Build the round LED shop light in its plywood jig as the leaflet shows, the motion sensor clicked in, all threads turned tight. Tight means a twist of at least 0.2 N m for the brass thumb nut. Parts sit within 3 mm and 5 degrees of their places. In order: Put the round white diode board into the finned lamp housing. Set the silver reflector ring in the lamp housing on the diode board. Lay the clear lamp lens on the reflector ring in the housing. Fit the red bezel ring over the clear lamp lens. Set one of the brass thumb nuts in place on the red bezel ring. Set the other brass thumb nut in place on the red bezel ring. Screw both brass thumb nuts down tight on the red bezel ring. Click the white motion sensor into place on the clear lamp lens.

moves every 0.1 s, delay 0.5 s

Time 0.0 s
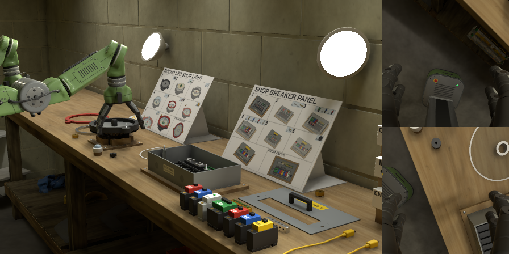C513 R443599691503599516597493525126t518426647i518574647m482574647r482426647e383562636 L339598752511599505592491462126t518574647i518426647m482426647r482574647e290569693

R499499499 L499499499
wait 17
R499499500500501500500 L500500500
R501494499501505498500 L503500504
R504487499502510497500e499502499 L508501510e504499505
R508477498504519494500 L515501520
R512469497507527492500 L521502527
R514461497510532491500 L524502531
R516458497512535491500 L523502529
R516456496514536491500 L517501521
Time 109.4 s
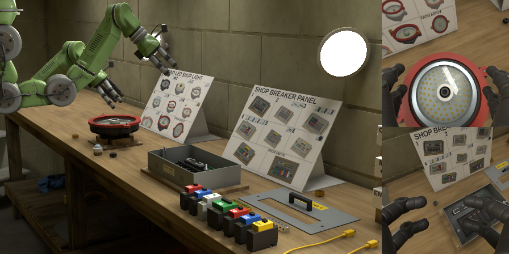C513 R488552693569572504507499400048t518468631i518532630m482532630r482467631e397564675 L429590775563578505507500400123t518570647i518431647m482430647r482570647e329585753

R509527508501496500500t500484514i500516514m500516514r500486513 L485484528500489499500
R514539511500494500500t500482509i500517508m500517508r500483507 L479478540500484499500
R518549513500492500500t500482504i500518503m500518503r500481503 L475473549500481498500
R519553514500491500500t500482501i500518501m500518501r500481501 L473471553501479498500
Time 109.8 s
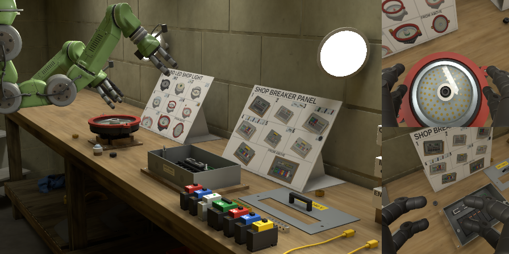C513 R489552693569572504507499400048t518468631i518532631m482532630r482467631e397564675 L429590775563578505507500400123t518570647i518431647m482430647r482570647e329585753

R520556515500491500500t500481500i500518500m500518500r500482500 L472470555501478499500
R520555515500492499500t500488501i500514500m500514500r500486500 L471470555501478499500
R518550514501492499500t500492500 L472470555501478499500
R515543512501493500500i500503500m500503500r500497500 L472469555502478499500
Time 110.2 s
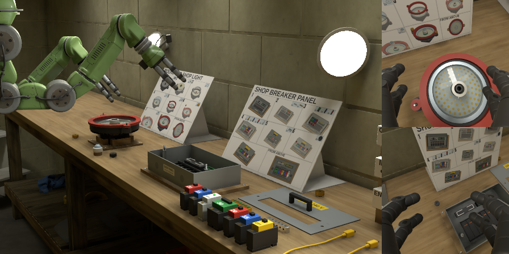C513 R493563696568573508512500401081t518452646i518549646m482549646r482452646e396570674 L423584786563577514522500402123t518570647i518430647m482430647r482570647e328584755

R511530508501495500500t500498499 L472470554502478499500
R506518505500497499500 L473470554502479499500
R502508502 L474472551502480499500
L476475545502482499500
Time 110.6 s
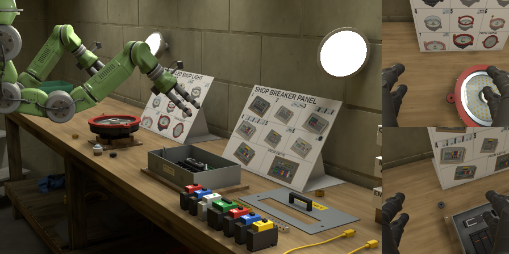C513 R501586702566573516524500403126t518429647i518571647m482571647r482429647e396579673 L412572809558575533550499413123t518570647i518430647m482430647r482570647e329579760

L483481532502487499500
L490488519502492499500
L495495508501496500500
hold
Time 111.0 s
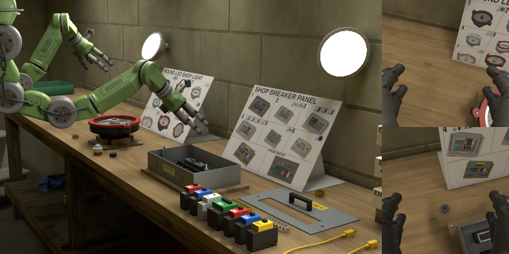C513 R507600706565573521531500405126t518426647i518574647m482574647r482426647e397582673 L401560833546573550574499433123t518570647i518430647m482430647r482570647e333571769

L499499499
hold
hold
hold
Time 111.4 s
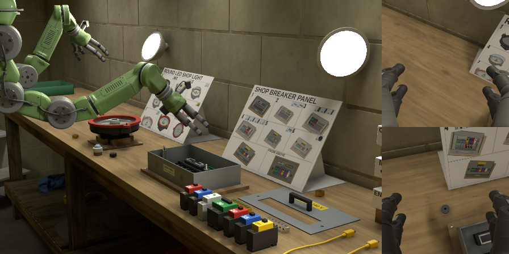C513 R507600707565573521531500405126t518426647i518574647m482574647r482426647e397582673 L394552848536572559586499448123t518570647i518430647m482430647r482570647e335565775

hold
R499498500
hold
hold
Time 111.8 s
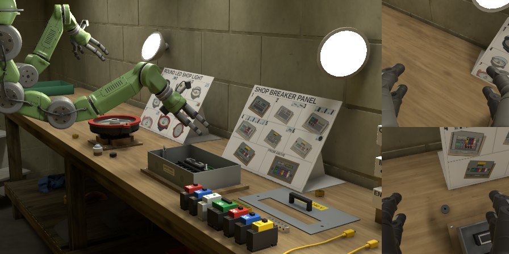C513 R507600707565573521531500405126t518426647i518574647m482574647r482426647e397582673 L393551848535572560586500449123t518570647i518430647m482430647r482570647e335565776

hold
B500498500
B500494500
B501487500
B502479500
B502472500
B502465500
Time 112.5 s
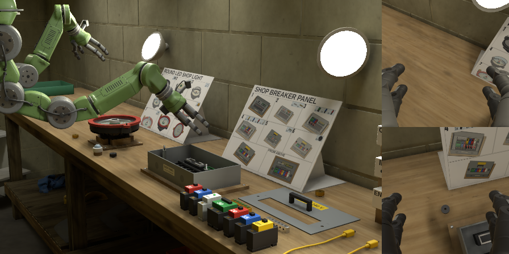C513 R507600707565573521531500405126t518426647i518574647m482574647r482426647e397582673 L393552848535572560586500449123t518570647i518430647m482430647r482570647e335565776

B503459500
B504454500
B504449500
L500499499 B504444500
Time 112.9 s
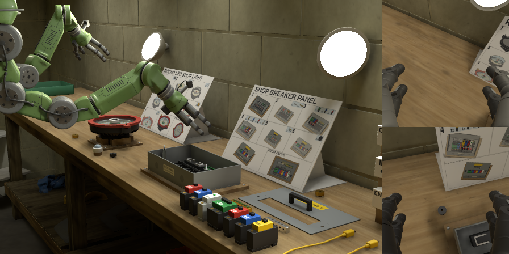C513 R509599704565573521531499405126t518426647i518574647m482574647r482426647e400582669 L395552845536572560586499449123t518570647i518430647m482430647r482570647e338565772

B504440500
B505437500
B505434500
B505431500
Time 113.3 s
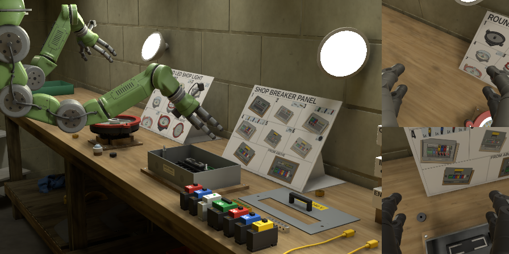C513 R519600689565573521531500405126t518426647i518574647m482574647r482426647e409582656 L405552831536572560586500449123t518570647i518430647m482430647r482570647e348565758

B505431500
B505431500
B505431499
B505432499
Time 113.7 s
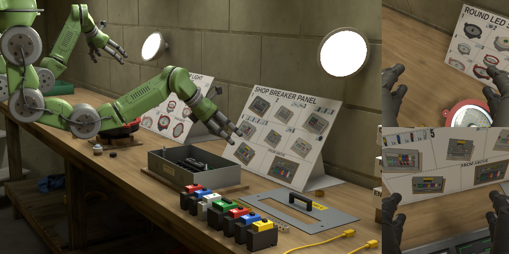C513 R534600670565573521531500405126t518426647i518574647m482574647r482426647e424582636 L420552811535572560586500449123t518570647i518430647m482430647r482570647e362565738

B505434500
B505436500
B505439500
B504444500
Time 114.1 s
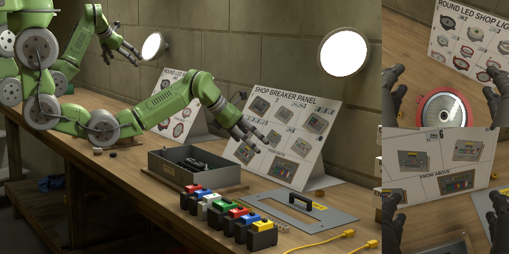C513 R551600646565573522531500405126t518426647i518574647m482574647r482426647e441582612 L437551787535572560586500449123t518570647i518430647m482430647r482570647e379565715

B504449500
B504454500
B503460500
B502466500
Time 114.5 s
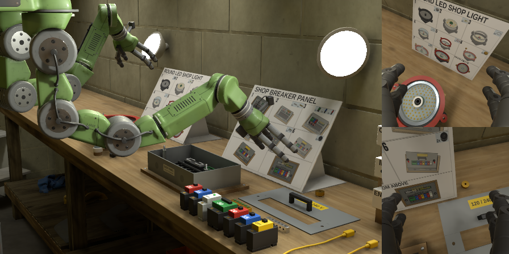C513 R567600623565573522531500405126t518426647i518574647m482574647r482426647e457582589 L454551764535572560586500449123t518570647i518430647m482430647r482570647e396565692

B502473500
B502479500
B501487500
B500494500
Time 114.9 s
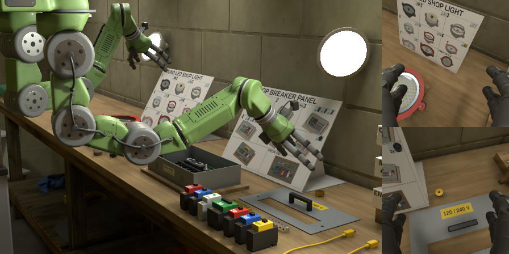C513 R580600604565573522531500405126t518426647i518574647m482574647r482426647e470582571 L467551746535572560586500449123t518570647i518430647m482430647r482570647e409565674

hold
hold
hold
hold
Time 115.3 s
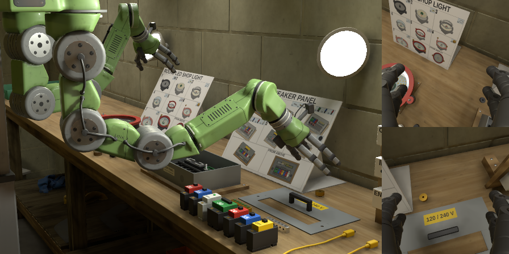C513 R587600595565573522531500405126t518426647i518574647m482574647r482426647e477582562 L474551736535572560586500449123t518570647i518430647m482430647r482570647e416565664

hold
hold
hold
hold
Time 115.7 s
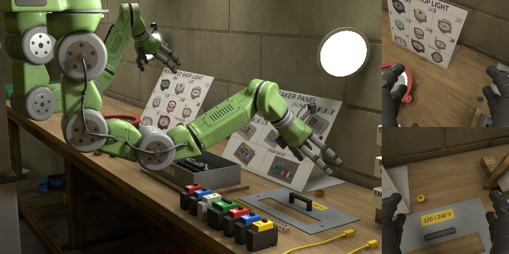C513 R588600594565573521531500405126t518426647i518574647m482574647r482426647e478582560 L475551735535572560586500449123t518570647i518430647m482430647r482570647e417565663

R503504503500498500500
R510511506500495500500
R521522512500492500500
R529530517500488500500
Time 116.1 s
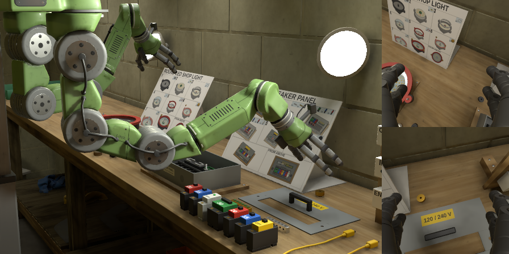C513 R588600594565573521531500405126t518426647i518574647m482574647r482426647e478582560 L475551735535572560586500449123t518570647i518430647m482430647r482570647e417565663

R531533519500487500500
R529531518500487500500
R521522513501490500500
R512513508501494499500
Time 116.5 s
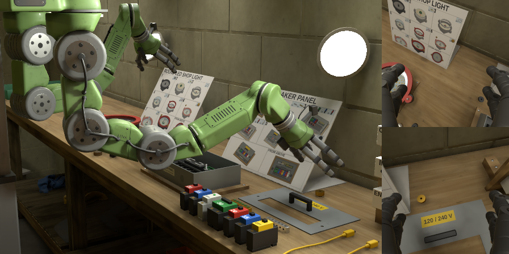C513 R590602595564573523534500406126t518426647i518574647m482574647r482426647e480582561 L474551736536572560586500449123t518570647i518430647m482430647r482570647e417565663

R505505503
hold
R499498500500500500500
hold
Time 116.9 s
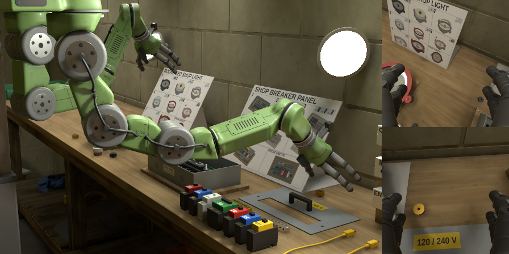C513 R603616603559574534550500413126t518426647i518574647m482574647r482426647e491579562 L475551736535572560586500449123t518570647i518430647m482430647r482570647e417565663

R499500500
R499503501
R498505504
R498508506
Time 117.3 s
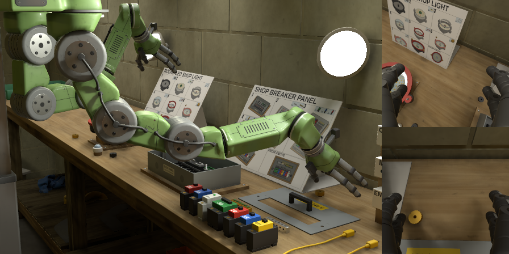C513 R606619605557573537555500416126t518426647i518574647m482574647r482426647e495577563 L475551735536572560586500449123t518570647i518430647m482430647r482570647e417565663

R498510507
R498511506
R498510505
R498511502
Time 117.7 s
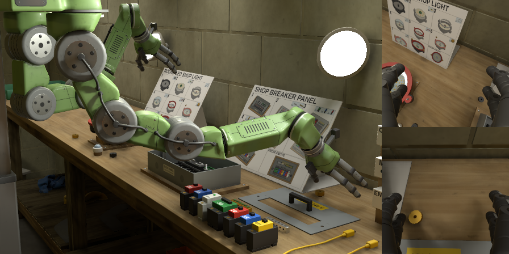C513 R606620605557573537555500416126t518426647i518574647m482574647r482426647e495577563 L475551736535572560586500449123t518570647i518430647m482430647r482570647e417565663

R499510501
R499507499
R500503498t500503500i500497500m500497500r500503500
R501501496t500509500i500491500m500491500r500508500
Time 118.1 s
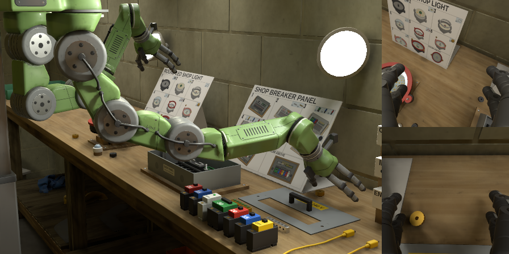C513 R606624608557573537555500416126t518426647i518574647m482574647r482426647e495578564 L475551736535572560586500449123t518570647i518430647m482430647r482570647e417565663

R502500494t500512500i500488500m500489500r500512500
R503500492t500511500i500490500m500489500r500511500
R504500491t500508500i500490499m500489500r500511500
R504500490t500506500i500490499m500489500r500512500
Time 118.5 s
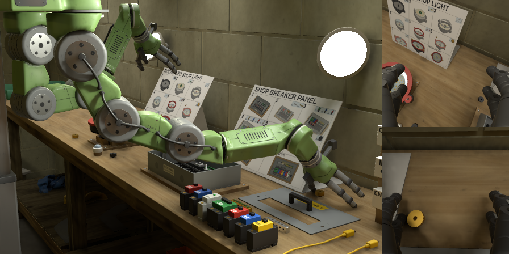C513 R606628609557573537555500416126t518426647i518574647m482574647r482426647e495578565 L475551736535572560586500449123t518570647i518430647m482430647r482570647e417565663

R505500490t500504500i500490500m500489500r500512500
R505501490t500505500i500488500m500489500r500512500
R504501491t500506500i500488496m500488496r500512497
R504500492t500508500i500489493m500488491r500512494
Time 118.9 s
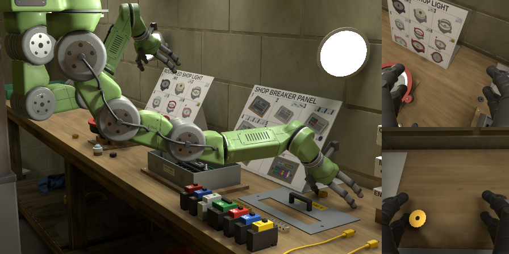C513 R607629607557573537555500416108t518438647i518562647m482564647r482437647e496578564 L474551736535572560586500449123t518570647i518430647m482430647r482570647e417565663

R503498493t500508500i500488487m500487486r500513489
R500492498t500509497i500488488m500489488r500513487
R497488503t500509493i500489491m500490492r500511490
R495488507t500509490i500497496m500497497r500505495
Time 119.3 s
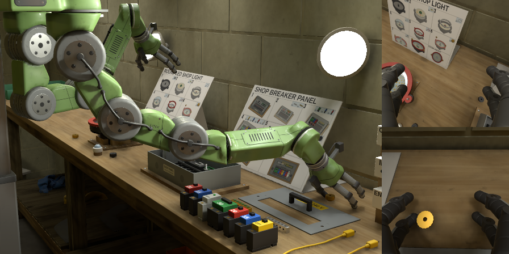C513 R609629603557573537555500416089t518445647i518550647m482549647r482449647e498577562 L474551736536572560586500449123t518570647i518430647m482430647r482570647e417565663

R494490509t500511487i500498498m500497499r500497500
R495493511t500510491i500498500m500498500
R495496512t500508495i500499500m500499500r500501500
R496497513t500499505i500496499m500496499r500507498
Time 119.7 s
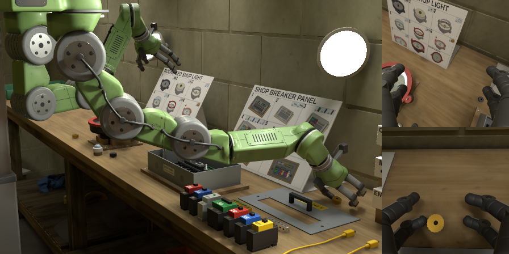C513 R611628601557573537555500416062t518455646i518533635m482532634r482466636e499576561 L475551735535572560586500449123t518570647i518430647m482430647r482570647e417565663

R496498512t500493505i500499500m500499500r500502499
R496498509t500500498r500503499
R496498506
Rt500505495r500502500
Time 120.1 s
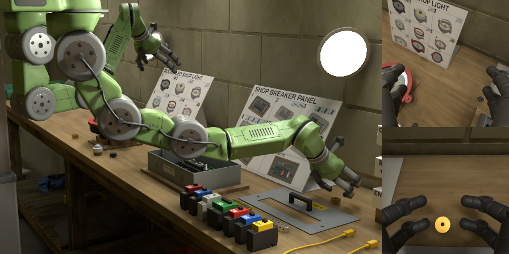C513 R609624603557573537555500416045t518467634i518529631m482528631r482469632e498576563 L474551735535572560586500449123t518570647i518430647m482430647r482570647e417565663

hold
R499499500t500502499
Rt500502500
R499499499
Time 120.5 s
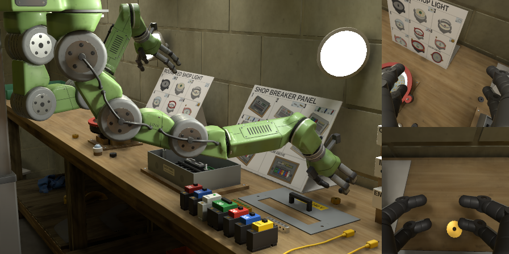C513 R608624609557573537555500416043t518467635i518526631m482526631r482471631e497576565 L475551736535572560586500449123t518570647i518430647m482430647r482570647e417565663

R500501495
R500503492
R501506489
R501508487
R501511490
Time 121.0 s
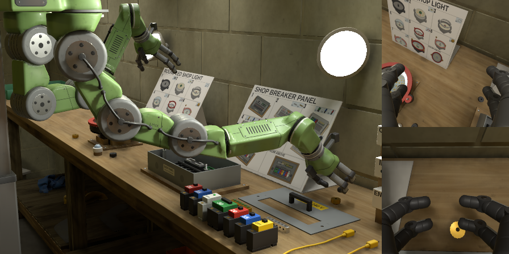C513 R607624610557573537555500416037t518473630i518526631m482526631r482473631e497576566 L475551735535572560586500449123t518570647i518430647m482430647r482570647e417565663

R500513495
R499511499
R499508500
R499503500
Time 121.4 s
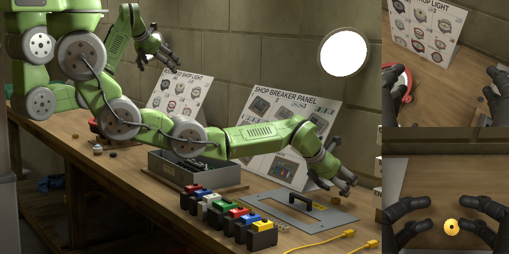C513 R608626607557573537555500416037t518474631i518526631m482526631r482473631e497576564 L475551736535572560586500449123t518570647i518430647m482430647r482570647e417565663

hold
hold
Rt500502500i500497500m500497500r500503500
Rt500508500i500495500m500495500r500505500
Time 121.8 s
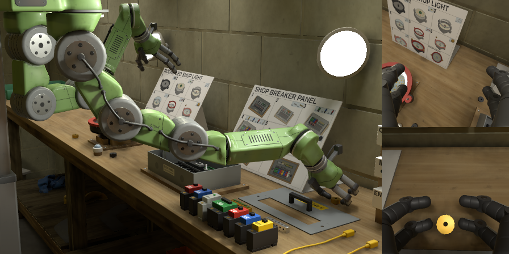C513 R609631605557573537555500416036t518474631i518526631m482526631r482473631e498577563 L475551735535572560586500449123t518570647i518430647m482430647r482570647e417565663

R499500500t500509500i500495500m500495500r500505500
Rt500503500i500495500m500495500r500505500
Rt500501500i500495500m500495500r500505500
Ri500495500r500505500
Rt500502500m500499500r500501500
